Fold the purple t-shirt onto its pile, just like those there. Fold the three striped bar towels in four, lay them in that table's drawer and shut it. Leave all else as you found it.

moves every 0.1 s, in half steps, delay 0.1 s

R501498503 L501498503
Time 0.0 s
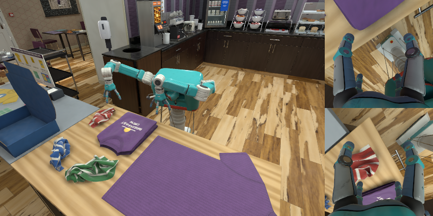C533 R395673546500600501595500469126t500427623i572500623m500572623r428500623e390631617 L492673507500600500405500530126t500573623i573500623m500427623r427500623e561638496

R501496503 L501494503
R501490503e500494500 L501488503e501492503
R502482501e500488500 L501482503e501484503
R502474501e500480500 L501476503e502476505
R501468503e499474502 L501470503e502470505
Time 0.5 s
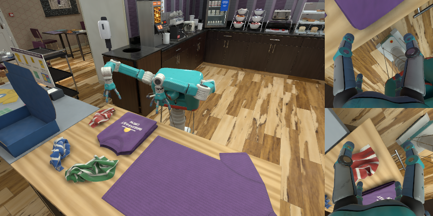C533 R395670546500600501595500469126t500427623i572500623m500572623r428500623e390629617 L492671507500600500405500530126t500573623i573500623m500427623r427500623e561635496

R501462503e501466503 L499462502e502464508
R501458503e501462503 L502458501e502460508
R502452501e502458501 L502454501e502456508
R500448500e502456501 L500446500e501450510
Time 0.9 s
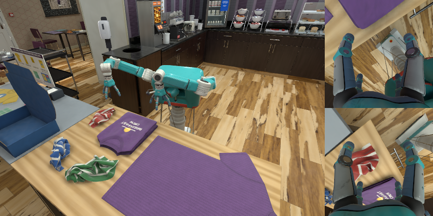C533 R395662547500600501595500469126t500427623i572500623m500572623r428500623e390621617 L492663507500600500405500531126t500573623i573500623m500427623r427500623e562626498

R501446503497500501500e502456501 L501448503e500452512
R501454503e501458503 L501454503497500501500e502456508
R500456500500500500500e502456501 L501456503e502456508
R500456500e501458498 L500456500500500500500e501458507
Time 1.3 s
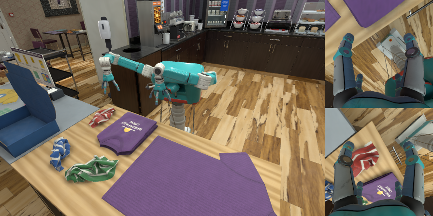C533 R395652547500600500595500469126t500427623i572500623m500572623r428500623e390611617 L492652507500600499405500531126t500573623i573500623m500427623r427500623e562615500

R502456501e500460500 L500456500e501458507
R501454503e502458501 L501452503e501454507
R501454503e502458501 L501454503e502456505
R502454501e502458501 L502456501e502458505
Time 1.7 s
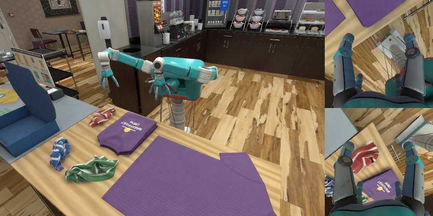C533 R395642547500600500595500469126t500427623i572500623m500572623r428500623e390602617 L492643507500600499405500530126t500573623i573500623m500427623r427500623e562606502

R500458500e500460500 L500458500e502460505
R499456502e500460500 L499456502e502458505
R501456503e502458501 L501456503e502456505
R502458501e500460500 L501458503e502460505
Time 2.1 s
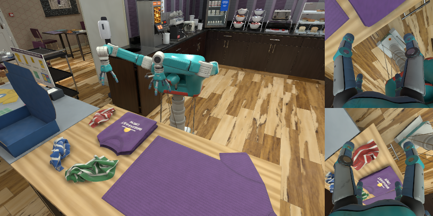C533 R395633547500600500595500469126t500427623i572500623m500572623r428500623e391593617 L492633507500600499405500530126t500573623i573500623m500427623r427500623e562596503

R502456501e500462500 L500456500e500458504
R499456502e500460500 L500456500e500458504
R499458502e500460500 L501458503e501460503
R502456501e500460500 L502456501e501458503
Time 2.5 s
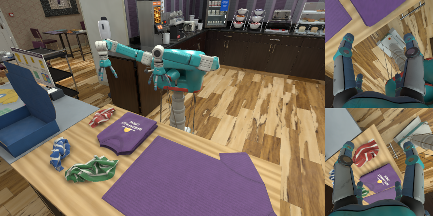C533 R395624547500600500595500469126t500427623i572500623m500572623r428500623e391584617 L492625507500600499405500530126t500573623i573500623m500427623r427500623e562587504

R502456501e500460500 L502456501e501456503
R499454502e500460500 L501454503e501456503
R499454502e500458500 L499452502e500456504
R501456503e500460500 L500456500e501458503
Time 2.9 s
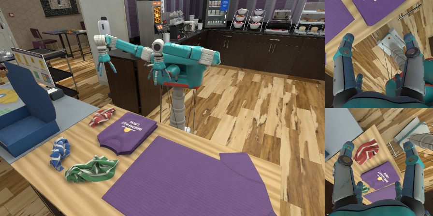C533 R395615546500600500595500469126t500427623i572500623m500572623r428500623e391575617 L492615507500600499405500531126t500573623i573500623m500427623r427500623e562577505

R502456501e499462497 L502458501e501458503
R502458501e499462497 L502458501e501460503
R501458503e500462500 L500456500e501460503
R501460503e500464500 L499460502e499462502
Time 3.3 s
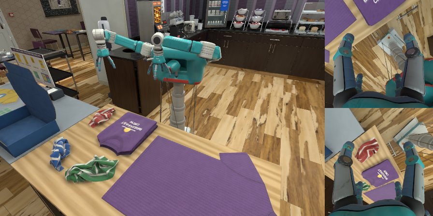C533 R395606546500600500595500469126t500427623i572500623m500572623r428500623e391567617 L492606507500600499405500530126t500573623i573500623m500427623r427500623e562568506

R502458501e499464497 L501460503e499462502
R502458501e499466497 L501458503e500462500
R499458502e498464499 L502458501e500460500
R499456502e498462499 L501456503e499458502
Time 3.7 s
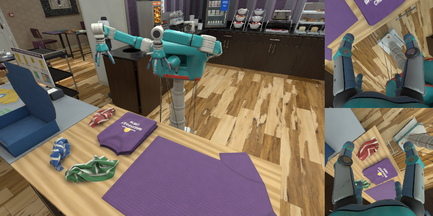C533 R395597546500600500595500469126t500427623i572500623m500572623r428500623e390559617 L492598507500600499405500530126t500573623i573500623m500427623r427500623e563560506

R501456503e499462497 L501456503e499458502
R502458501e499464497 L501458503e499460502
R502460501e499466497 L500458500e500462500
R501458503e498466499 L500458500e500460500
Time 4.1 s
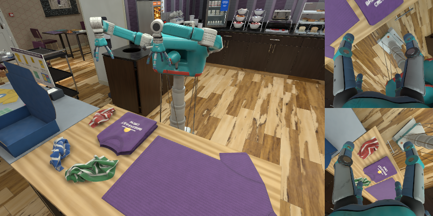C533 R395589546500600500595500469126t500427623i572500623m500572623r428500623e390551616 L492589507500600499405500531126t500573623i573500623m500427623r427500623e562551506

R501458503e498464499 L501460503e500460500
R501462503e498464499 L501462503e501462498
R501468503e498466499 L502468501e501464498
R500476500e498476499 L501474503e501472498
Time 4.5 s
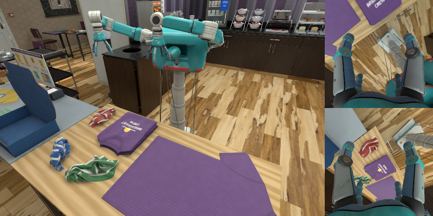C533 R395581546500600500595500469126t500427623i572500623m500572623r428500623e390544616 L492581507500600499405500530126t500573623i573500623m500427623r427500623e563543506

R499482502e497488496 L501482503e500484500
R501488503501500498500 L501488503e500492500
hold
hold
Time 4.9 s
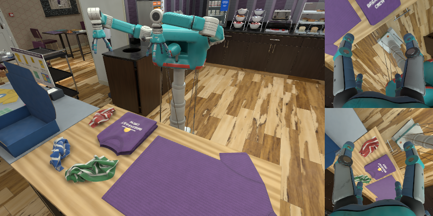C533 R395578546500600501595500469126t500427623i572500623m500572623r428500623e389542616 L492579507500600499405500530126t500573623i573500623m500427623r427500623e563540506

hold
E507501
E529504
E561508
E594513
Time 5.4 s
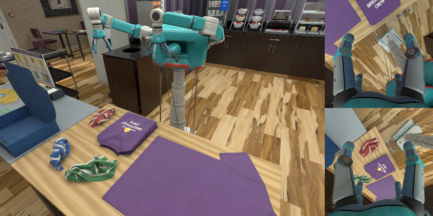C533 R395578546500600501595500469126t500427623i572500623m500572623r428500623e389542616 L492578507500600499405500530126t500573623i573500623m500427623r427500623e563540506

E616516
E622517
E609515
E579511
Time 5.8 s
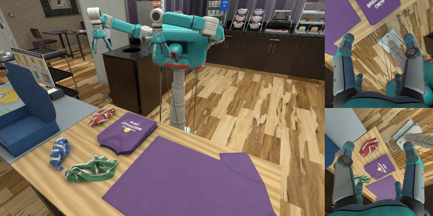C533 R395578546500600501595500469126t500427623i572500623m500572623r428500623e389542616 L492578507500600499405500530126t500573623i573500623m500427623r427500623e563540506

hold
hold
hold
hold
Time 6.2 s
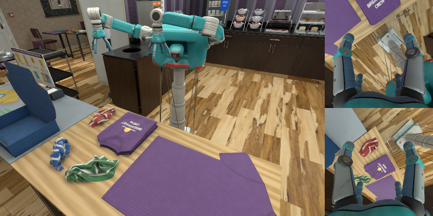C533 R395578546500600501595500469126t500427623i572500623m500572623r428500623e389542616 L492578507500600499405500530126t500573623i573500623m500427623r427500623e563540506

hold
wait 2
B500500501
B500500506
B500500514
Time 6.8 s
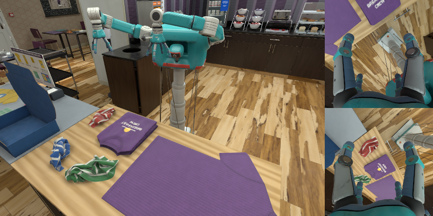C533 R395578546500600501595500470126t500427623i572500623m500572623r428500623e389542616 L492578507500600499405500530126t500573623i573500623m500427623r427500623e563540506

B500500523
R503498501 L503496501 B500501530
B500502537
B500503543
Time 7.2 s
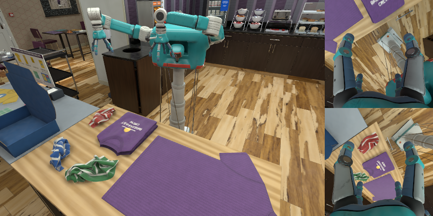C533 R399578535500600501597500478126t500427623i572500623m500572623r428500623e388542604 L500578504500600499402500522126t500573623i573500623m500427623r427500623e570540509

R501498498 B500504549
B500505555
L502498500 B500507560
R500496500 B500509565
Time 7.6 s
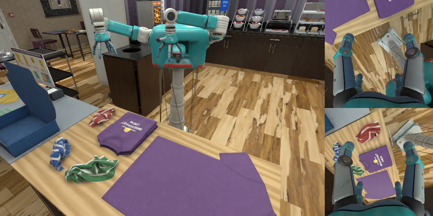C533 R410578515500600501600500493126t500427623i572500623m500572623r428500623e388542581 L514578500500600499400500506126t500573623i573500623m500427623r427500623e583540516

B500511569
B501513574
R502498500 L502498500 B502515578
B502517580
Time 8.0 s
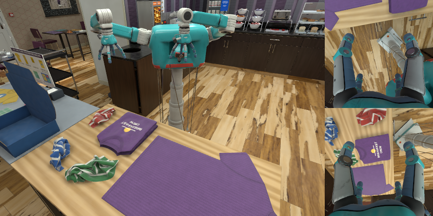C533 R430578491500600501599500515126t500427623i572500623m500572623r428500623e395542550 L535578499500600499401500485126t500573623i573500623m500427623r427500623e599540530

R502498498 B502519580
B502522579
B502525574
B502527573
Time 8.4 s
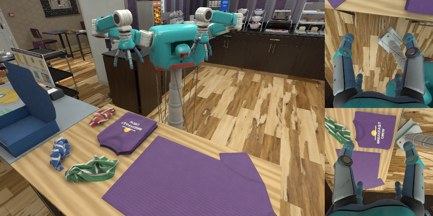C533 R461578467500600501592500540126t500427623i572500623m500572623r428500623e411542515 L560578502500600499408500460126t500573623i573500623m500427623r427500623e613540548

B501530573
B501533570
B501535569
B500538563
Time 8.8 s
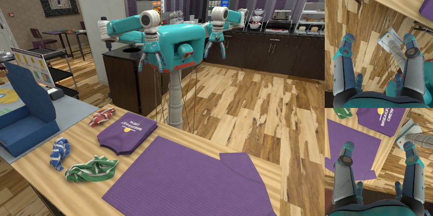C533 R496578451500600501579500562126t500427623i572500623m500572623r428500623e435542485 L583578510501600499422500438126t500573623i573500623m500427623r427500623e623540568

B500540553
B499543553
B499546545
R501498501 B499548540
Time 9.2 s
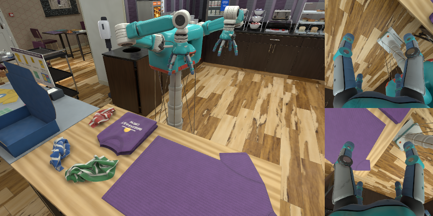C533 R526578445500600501565500576126t500427623i572500623m500572623r428500623e460542466 L600578520501600500435500424126t500573623i573500623m500427623r427500623e627540585

B498550535
B498552526
B497553523
B497555516
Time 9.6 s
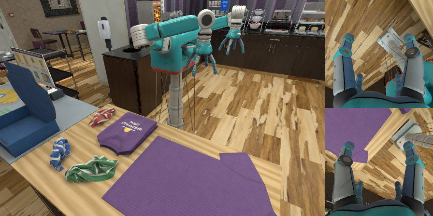C533 R547578444499600501554500584126t500427623i572500623m500572623r428500623e479542456 L610578528501600500447500416126t500573623i573500623m500427623r427500623e629540596

R497496499 L498498501 B496557511
R494496502 B496557512
R490496504 L492494503500500500500 B496557513
B498557511
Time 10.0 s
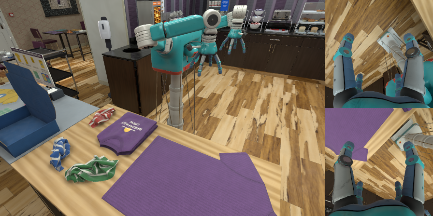C533 R549578444499600501552500585126t500427623i572500623m500572623r428500623e480542455 L611578529501600500448500415126t500573623i573500623m500427623r427500623e628540598

B506558509
B519558498
B532556480
L502502492 B542555478
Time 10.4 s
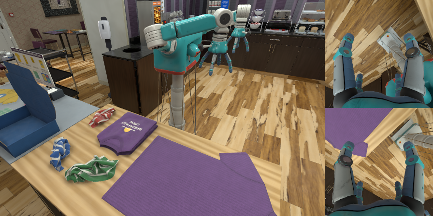C533 R565578442499600500548500588126t500427623i572500623m500572623r428500623e496542448 L622578530500600500453500412126t500573623i573500623m500427623r427500623e635540599

R497500495 B551554478
L499498503 B558553477
B563552477
B566551477
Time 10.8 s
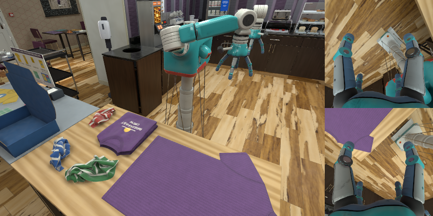C533 R586578430499600500548500588126t500427623i572500623m500572623r428500623e516542437 L642578519500600500453500412126t500573623i573500623m500427623r427500623e656540588

B566550477
B563549477
B557548477
B550547476
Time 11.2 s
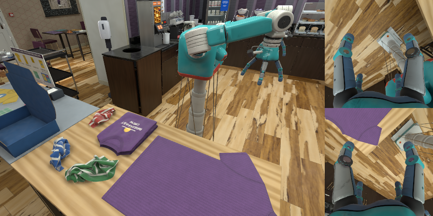C533 R609578417499600501548500588126t500427623i572500623m500572623r428500623e539542424 L666579506500600500453500412126t500573623i573500623m500427623r427500623e679540575

B540546476
B529546476
B517546476
R491494505 L493494504 B508546475
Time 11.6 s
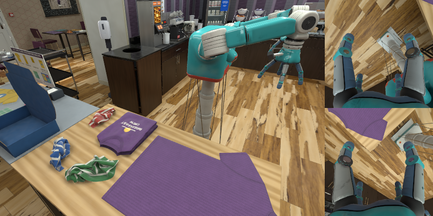C533 R620578411499600501548500588126t500427623i572500623m500572623r428500623e550542419 L677579500500600500453500412126t500573623i573500623m500427623r427500623e690540569

B504546470
B503545474
B503543478
B505543469
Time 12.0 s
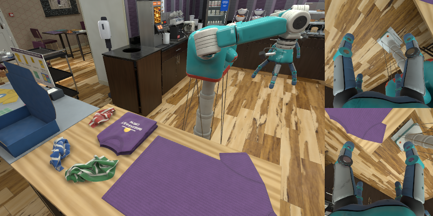C533 R612578410500600501552500585126t500427623i572500623m500572623r428500623e543542421 L673578495500600500448500415126t500573623i573500623m500427623r427500623e691540564

B506543458
B507542443
R490496499 L490496499 B507541434
B508538430
